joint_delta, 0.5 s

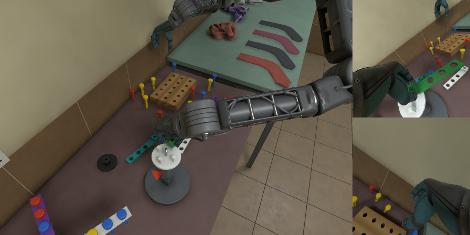R joints -30 12 -28 135 -41 -97 77, 282 -210 249, 0 0 -100, 57 -82 0, 60, tips 15 9 124, 21 84 125, 4 84 125, -12 85 122. L joints 19 54 -33 92 87 -60 -53, 485 301 244, -5 -2 -100, -43 90 1, 18, tips 15 -31 124, 23 -64 125, 5 -64 125, -10 -43 56. Torso joints 571. Base. Camera 668 667 797, -32 -59 -74, -89 46 2

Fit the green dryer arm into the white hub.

R500500500500500500500501t501500500i500500500m500500500r500500500 L496477491465494513472485t500488496i499506498m500506498r500500500 B500500500
